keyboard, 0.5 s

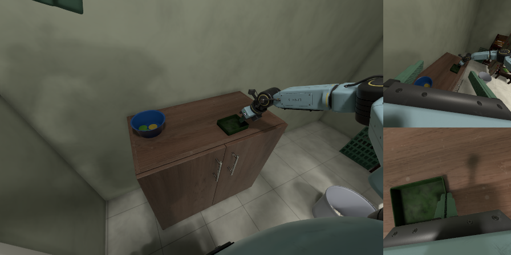R 271 474 596, -20 89 42, 90 0 45, 2. L -186 -10 256, 56 31 76, 77 14 -62, 110. Camera 1296, 0 66 75, 100 0 0

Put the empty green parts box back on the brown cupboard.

R> d1 r3 s1 z61
